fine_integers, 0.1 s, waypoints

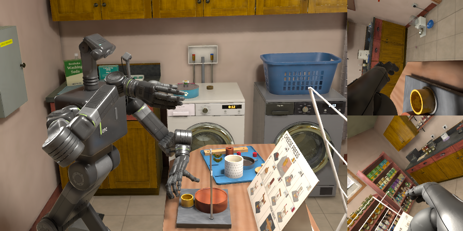R 475 -162 524, 80 57 -16, 59 -81 4, 96, tips 15 -12 123, 21 106 124, 4 106 125, -13 107 122, -28 104 102. L 444 -48 82, 55 -14 -83, 26 96 1, 96, tips 13 35 108, 21 -129 108, 4 -129 109, -14 -120 110, -31 -114 95. Base. Camera 1035 -1310 874, -42 85 -32, 90 44 -3
47534,-16167,52420,-20253,-6901,-17517,9600,1495,-1204,12306,2111,10564,12424,395,10632,12533,-1254,10667,12163,-2815,10435,10224,44385,-4792,8198,3400,25214,-982,9600,1348,3522,10763,2084,-12874,10801,434,-12911,10856,-1394,-12001,11029,-3098,-11415,9457,0,0,0

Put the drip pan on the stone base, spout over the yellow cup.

47598,-16115,52404,-20247,-6923,-17530,9600,1492,-1200,12307,2112,10562,12425,393,10631,12533,-1256,10666,12164,-2816,10434,10224,44421,-4775,8648,3039,25245,-980,9600,1479,3169,11121,2083,-12504,11125,409,-12635,11176,-1256,-12421,11061,-2841,-11734,9194,-38,12,0
